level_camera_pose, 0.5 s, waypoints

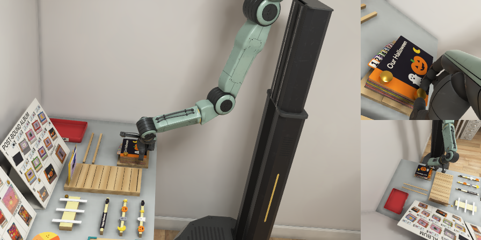R -50 1022 1581, 0 100 3, 9 -3 100, 8, tips 22 37 128, 25 73 130, 8 55 76, -14 52 68. Base. Camera 1071, 6 46 89, 99 -12 0
R488756645500600503509497600008t500500500i500500500m500500500r500500500 B500500500

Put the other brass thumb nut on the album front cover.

R487755645500600503480497598009t499499500i500501500m500499501
